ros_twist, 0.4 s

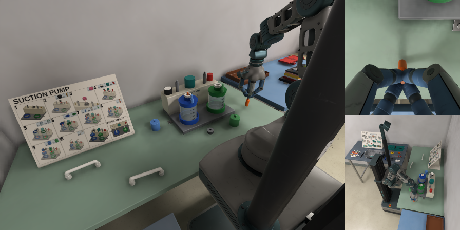R 386 -282 84, 0 0 -100, 71 -70 0, 3, tips 0 -10 157, 11 0 157, 0 12 158, -11 0 158. Base. Camera -130 376 534, 75 -30 -59, -43 -90 -9

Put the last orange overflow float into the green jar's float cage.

twist: {linear: {x: 0.031, y: 0.088, z: 0.208}, angular: {x: 0.00, y: 0.00, z: 0.00}}
gripper: {position: 0.000}
thumb: {thumb_x: 0.000, thumb_y: 0.000, thumb_z: 0.000}
index: {index_x: 0.000, index_y: 0.000, index_z: 0.000}
middle: {middle_x: 0.000, middle_y: 0.000, middle_z: 0.000}
ring: {ring_x: 0.002, ring_y: 0.000, ring_z: -0.001}
cmd_vel: {linear: {x: 0.000, y: 0.000}, angular: {z: 0.000}}
